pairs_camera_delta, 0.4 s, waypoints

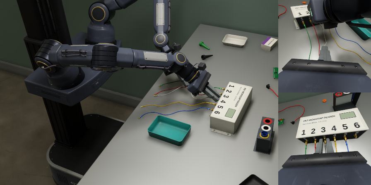R 320 19 1713, 76 64 12, -46 66 -60, 11. L 206 -39 1810, 48 85 -20, -85 39 -36, 0. Camera 1179, -10 -77 -63

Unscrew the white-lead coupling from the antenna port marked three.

R: position x=-1 y=+3 z=+1 rotation rx=+0.0 ry=+0.0 rz=+0.0 | L: position x=+0 y=+0 z=+1
